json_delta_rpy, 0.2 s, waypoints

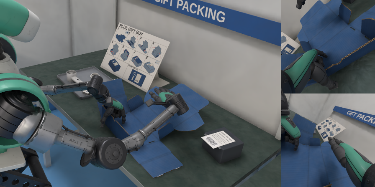R 640 -58 117, 9 38 -92, 40 83 38, 30, tips 56 104 74, 27 144 97, 4 153 102, -18 145 98, -40 123 85. L 484 64 22, -13 -1 -99, -99 -1 13, 65, tips 17 8 123, 15 -100 125, 6 -44 74, -10 -40 66, -21 -39 59. Base. Camera -33 -926 817, 48 73 -49, 85 -52 6

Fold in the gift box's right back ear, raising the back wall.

{"right": {"position": {"x": -4.8, "y": -4.5, "z": -7.0}, "rotation": {"roll": 3.5, "pitch": 8.0, "yaw": -2.8}, "thumb": {"thumb_x": 0.1, "thumb_y": -0.1, "thumb_z": 0.0}, "index": {"index_x": 0.0, "index_y": 0.0, "index_z": -1.0}, "middle": {"middle_x": -0.1, "middle_y": 0.0, "middle_z": -0.1}, "ring": {"ring_x": -0.1, "ring_y": 0.1, "ring_z": -0.1}, "little": {"little_x": 0.0, "little_y": 0.1, "little_z": -0.1}}, "left": {"position": {"x": -2.5, "y": 2.0, "z": -12.6}, "rotation": {"roll": 0.6, "pitch": 1.6, "yaw": 0.1}, "grip": 0.52, "thumb": {"thumb_x": 0.2, "thumb_y": -0.5, "thumb_z": 0.1}, "index": {"index_x": 1.0, "index_y": 8.8, "index_z": 1.9}, "middle": {"middle_x": 0.1, "middle_y": -0.6, "middle_z": -0.6}, "ring": {"ring_x": 0.0, "ring_y": -0.1, "ring_z": -0.3}, "little": {"little_x": 0.2, "little_y": 0.0, "little_z": -0.4}}, "base": {"forward": 0.0, "left": -0.1, "turn_left": 0.0}}
